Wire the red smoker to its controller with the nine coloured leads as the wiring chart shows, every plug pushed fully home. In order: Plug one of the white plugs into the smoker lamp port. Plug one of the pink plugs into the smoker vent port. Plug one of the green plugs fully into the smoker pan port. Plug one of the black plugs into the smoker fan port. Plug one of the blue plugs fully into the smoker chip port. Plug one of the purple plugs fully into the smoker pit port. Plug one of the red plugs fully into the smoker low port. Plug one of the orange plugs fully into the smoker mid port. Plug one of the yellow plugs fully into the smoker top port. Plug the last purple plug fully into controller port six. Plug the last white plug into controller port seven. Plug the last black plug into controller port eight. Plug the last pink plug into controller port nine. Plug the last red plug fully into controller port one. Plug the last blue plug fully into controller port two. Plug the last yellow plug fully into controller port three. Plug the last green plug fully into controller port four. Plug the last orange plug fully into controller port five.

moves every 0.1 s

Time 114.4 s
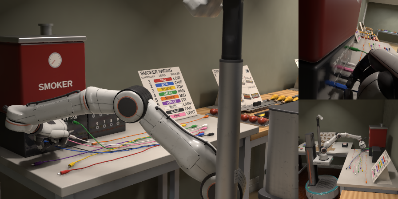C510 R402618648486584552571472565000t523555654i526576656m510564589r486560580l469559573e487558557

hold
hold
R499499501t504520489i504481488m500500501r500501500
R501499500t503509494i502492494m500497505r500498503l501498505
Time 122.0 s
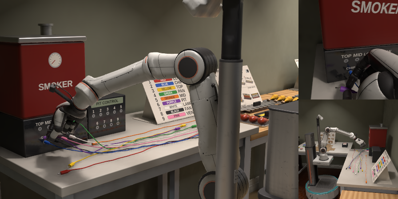C510 R406605630449586496483494598000t525552654i526578656m509564589r486561580l469559572e532528547

R515495514504518498500t501509496i501492497
R517494515505521498500
R519492517506524498500
R519493518506524498500
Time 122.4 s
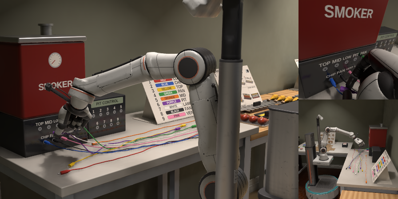C510 R414603638453587518515487598000t525552654i526578657m509564589r486561579l469559572e531528546

R518494519506524498500
R518494519506525499500
R518493519507525499500
R518494519506525498500
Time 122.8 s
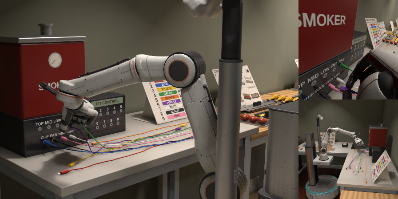C510 R422599648465584541549479585000t525552655i526578657m509564589r486561579l469559572e524531548

R517496520505524498500
R514498519505522498500
R509501518505518498500
R501509517503512498500
